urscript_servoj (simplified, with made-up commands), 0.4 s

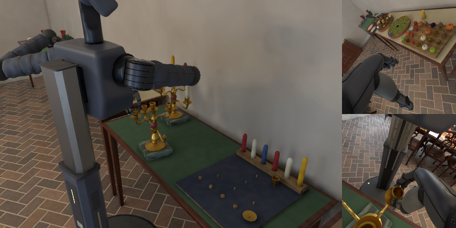R joints 74 1 -95 95 113 -92 -71, 259 46 271, -5 -29 -96, -99 14 1, 23, tips 15 27 124, 24 65 125, 6 65 125, -10 43 56, -22 42 51. L joints 103 141 -82 133 68 -81 42, 200 579 423, 0 0 -100, -62 -78 0, 96, tips 15 12 123, 21 -106 124, 4 -106 125, -13 -107 122, -28 -104 102. Torso joints 811. Camera -570 -929 889, 67 59 -45, 65 -76 -3
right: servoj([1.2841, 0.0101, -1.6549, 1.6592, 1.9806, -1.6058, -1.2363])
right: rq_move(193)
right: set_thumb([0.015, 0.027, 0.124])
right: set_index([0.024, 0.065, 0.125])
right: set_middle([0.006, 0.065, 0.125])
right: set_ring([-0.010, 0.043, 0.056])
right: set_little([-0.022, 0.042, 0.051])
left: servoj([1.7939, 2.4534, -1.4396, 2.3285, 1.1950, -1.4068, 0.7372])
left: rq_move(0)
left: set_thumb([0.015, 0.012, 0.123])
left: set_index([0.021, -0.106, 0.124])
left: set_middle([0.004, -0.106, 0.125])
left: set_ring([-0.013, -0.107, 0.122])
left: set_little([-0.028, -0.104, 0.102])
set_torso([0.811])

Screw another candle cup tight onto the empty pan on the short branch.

right: servoj([1.2420, 0.3610, -1.6188, 1.9558, 1.7975, -1.0864, -0.5242])
right: rq_move(232)
right: set_thumb([0.017, 0.056, 0.113])
right: set_index([0.022, 0.050, 0.120])
right: set_middle([0.005, 0.051, 0.119])
right: set_ring([-0.011, 0.042, 0.056])
right: set_little([-0.021, 0.041, 0.051])
left: servoj([1.7932, 2.4499, -1.4403, 2.3258, 1.1943, -1.4070, 0.7379])
